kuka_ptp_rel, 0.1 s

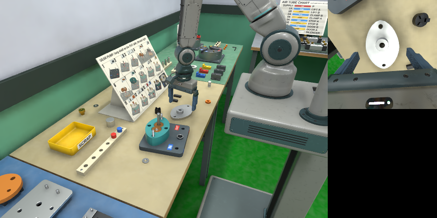R joints 1 38 4 138 -33 5 -42, 386 15 52, 0 0 -100, 98 -22 0, 109. Torso joints 614. Base. Camera 113 831 550, 35 -78 -52, -91 -40 0

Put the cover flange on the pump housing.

PTP_REL {A1 -1.33, A2 1.84, A3 -1.56, A4 -0.35, A5 -0.10, A6 -1.80, A7 0.26}
